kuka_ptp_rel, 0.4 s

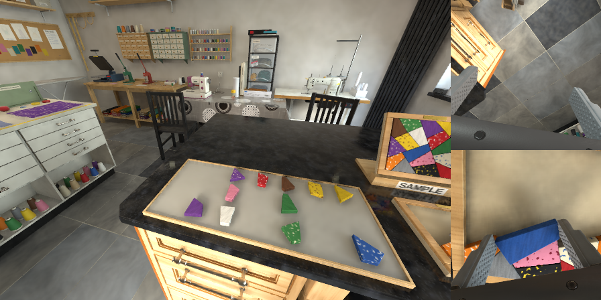R joints 96 125 -95 89 -94 90 -21, 114 -666 42, 0 -1 -100, -27 -96 1, 74. L joints 15 141 33 99 -24 115 -145, 218 263 433, 0 0 -100, 0 100 0, 110. Torso joints 450. Base. Head -23 31. Camera 123 -35 412, 79 -34 -51, -39 -92 0

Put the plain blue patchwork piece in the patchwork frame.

R: PTP_REL {A1 0.03, A2 0.41, A3 -0.96, A4 0.56, A5 -0.03, A6 -0.92, A7 0.22}
R: GRIP(68.4)
